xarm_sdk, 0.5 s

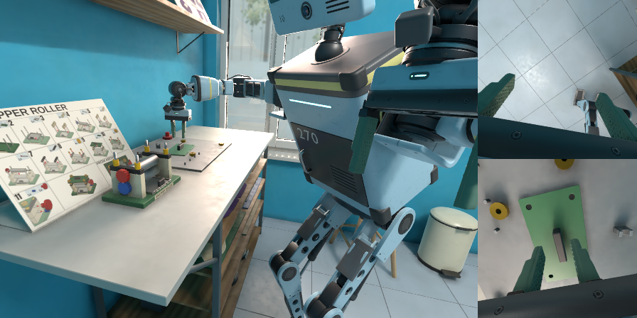R 398 -608 88, 0 0 -100, 86 -51 1, 36. L 350 394 267, 19 8 -98, 1 -100 -8, 110. Base. Camera 633 557 370, -40 -86 -32, -91 41 4
right.set_servo_cartesian([398.5, -608.2, 87.9, 179.7, 0.1, 59.3])
right.set_gripper_position(276)
left.set_servo_cartesian([350.3, 394.5, 267.2, -175.2, -11.1, -0.2])
left.set_gripper_position(850)
base.move(0.0, 0.0, 0.0)

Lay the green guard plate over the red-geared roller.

right.set_servo_cartesian([398.3, -609.0, 31.4, 179.8, 0.4, 59.0])
left.set_servo_cartesian([350.4, 394.5, 267.5, -175.2, -11.1, -0.2])
base.move(0.0, -0.3, 0.0)
